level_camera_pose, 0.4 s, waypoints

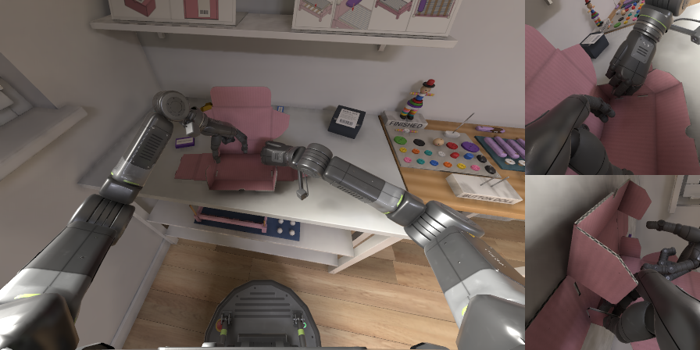R 36 470 451, 4 63 77, -100 -1 6, 0, tips 13 39 124, 26 50 124, 5 51 124, -10 43 56, -22 41 51. L -104 425 415, 11 99 -11, -86 4 -51, 81, tips 15 1 124, 23 -95 125, 6 -95 125, -10 -40 66, -21 -39 59. Base. Head 0 46. Camera 515, 0 79 61, 100 0 0
R509618363504563577400499506000t500500500i500500500m500500500r500500500l500500500 L474606354511599489414504449081t500500500i500500500m500500500r500500500l500500500 B500500500 E500500

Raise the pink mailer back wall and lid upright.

R509619363504565576400500506000t510535481i493487493m500485492l501500500 L469602353528593477427505431081
